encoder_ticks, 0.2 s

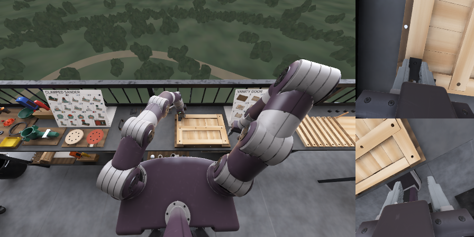R joints 35 27 12 128 1 13 -17, 305 -359 194, 1 0 -100, -33 -94 0, 50. L joints -21 72 21 40 21 44 -85, 552 -62 59, -1 -26 -97, -100 3 1, 23. Torso joints 785. Base. Camera 12 -4 867, 53 -1 -85, -3 -100 0
2446,2350,2183,3504,2060,2197,1860,50,1805,2864,2291,2503,2282,2547,1084,23,785,0,0,2048

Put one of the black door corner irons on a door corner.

2447,2350,2183,3504,2060,2197,1860,50,1804,2868,2294,2502,2283,2536,1082,0,785,0,0,2048
